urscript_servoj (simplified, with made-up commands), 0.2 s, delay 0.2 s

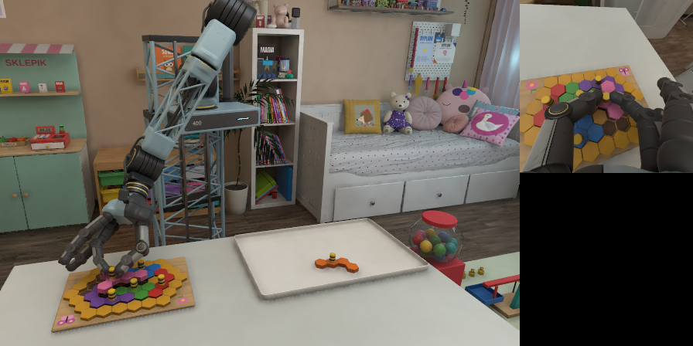R joints 8 62 -37 113 -18 -42 127, 681 -491 69, 61 -49 -63, -55 -83 11, 9, tips 0 -17 176, 30 95 177, 0 15 178, -30 103 174. Torso joints 554. Camera 1459 -605 541, -79 52 -32, 54 84 2
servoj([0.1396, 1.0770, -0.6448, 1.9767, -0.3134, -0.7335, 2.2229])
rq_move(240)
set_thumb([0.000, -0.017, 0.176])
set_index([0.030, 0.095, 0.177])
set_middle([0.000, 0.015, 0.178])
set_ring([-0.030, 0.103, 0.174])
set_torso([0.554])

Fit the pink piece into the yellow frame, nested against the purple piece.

servoj([0.1424, 1.0842, -0.6414, 1.9740, -0.3093, -0.7373, 2.2205])
rq_move(255)
set_thumb([0.000, -0.005, 0.171])
set_index([0.030, 0.095, 0.176])
set_middle([0.000, -0.004, 0.170])
set_ring([-0.030, 0.108, 0.170])
